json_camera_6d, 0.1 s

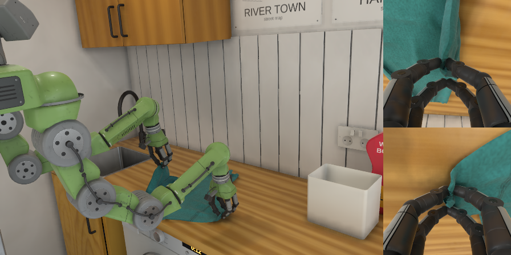R 123 308 1257, 15 88 46, -77 -19 61, 0, tips 19 -1 147, 18 15 146, -18 5 148, -18 -5 148. L -119 147 1449, 21 89 41, -76 -12 64, 1, tips 18 2 148, 18 -15 147, -18 -6 148, -18 5 147. Base. Camera 1567, -8 -96 -27
{"right": {"position": [0.123, 0.308, 1.257], "rotation": [-0.626, 0.442, -0.642, -0.765, -0.193, 0.614], "gripper": 0.000, "thumb": [0.019, -0.001, 0.147], "index": [0.018, 0.015, 0.146], "middle": [-0.018, 0.005, 0.148], "ring": [-0.018, -0.005, 0.148]}, "left": {"position": [-0.119, 0.147, 1.449], "rotation": [-0.615, 0.443, -0.652, -0.761, -0.116, 0.638], "gripper": 0.001, "thumb": [0.018, 0.002, 0.148], "index": [0.018, -0.015, 0.147], "middle": [-0.018, -0.006, 0.148], "ring": [-0.018, 0.005, 0.147]}, "base": [0.000, 0.000, 0.000]}

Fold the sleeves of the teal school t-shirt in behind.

{"right": {"position": [0.124, 0.307, 1.257], "rotation": [-0.628, 0.449, -0.636, -0.766, -0.210, 0.608], "gripper": 0.000, "thumb": [0.019, 0.012, 0.140], "index": [0.018, -0.004, 0.139], "middle": [-0.018, -0.015, 0.137], "ring": [-0.018, 0.015, 0.137]}, "left": {"position": [-0.105, 0.155, 1.440], "rotation": [-0.616, 0.450, -0.647, -0.762, -0.133, 0.633], "gripper": 0.000, "thumb": [0.018, -0.012, 0.140], "index": [0.018, 0.004, 0.139], "middle": [-0.018, 0.014, 0.138], "ring": [-0.018, -0.015, 0.137]}, "base": [0.000, 0.000, 0.000]}
